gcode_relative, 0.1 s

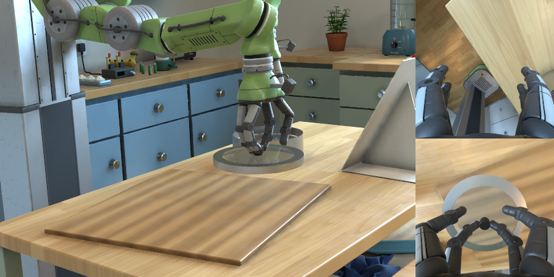R 679 -248 119, 5 -2 -100, -33 -94 0, 60, tips 18 -38 139, 18 38 139, -18 16 149, -18 -17 149. L 431 360 127, 0 0 -100, 69 -73 0, 126, tips 18 74 147, 18 -74 147, -18 -74 147, -18 74 147. Base. Camera 1224 -1503 446, -46 86 -22, 89 46 -5

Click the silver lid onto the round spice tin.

T1 G91 G1 X0.4 Y-0.1 Z-0.3 A0.0 B0.0 C0.0 S60.3
T2 G91 G1 X0.4 Y-0.1 Z-0.2
